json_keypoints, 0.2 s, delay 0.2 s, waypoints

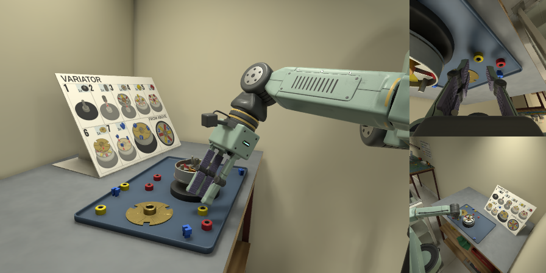R 523 355 54, 23 44 -87, -89 45 -1, 31. Base. Camera 263 764 273, 53 -82 -22, -83 -55 5
{"arm": {"points": [494.8, 302.0, 157.8, 545.4, 343.5, 54.0, 499.7, 366.8, 53.8]}, "base": [0.0, 0.0, 0.000]}

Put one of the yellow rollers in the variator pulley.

{"arm": {"points": [494.0, 301.9, 141.3, 544.2, 343.8, 37.5, 498.5, 366.8, 37.3]}, "base": [-0.3, -0.3, 0.000]}
